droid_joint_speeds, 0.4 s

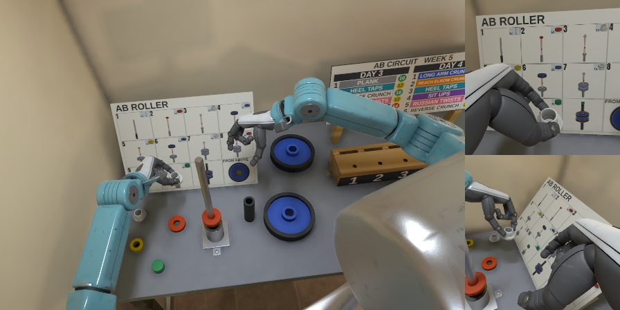R joints 66 28 -57 97 61 -65 47, 527 -18 1059, -16 44 -88, 94 34 0, 40, tips 15 9 124, 15 84 125, 6 44 74. L joints 54 37 -50 80 65 -46 40, 612 154 973, 0 -60 -80, -100 0 0, 10, tips 16 -30 124, 15 -64 125, 6 -45 63. Torso joints 364. Base. Camera 71 204 1683, 58 -25 -78, -45 -89 -5

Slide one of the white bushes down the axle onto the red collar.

[-0.01, 0.02, 0.01, 0.04, 0.00, 0.00, 0.02, 0.58, 0.000, 0.000, 0.000, 0.000, 0.000, 0.000, 0.000, 0.000, 0.000, -0.01, 0.01, 0.00, 0.05, -0.03, -0.01, 0.04, 1.00, 0.000, 0.000, 0.000, 0.000, 0.000, 0.000, 0.000, 0.000, 0.000, 0.000, -0.032, -0.033, 0.096]
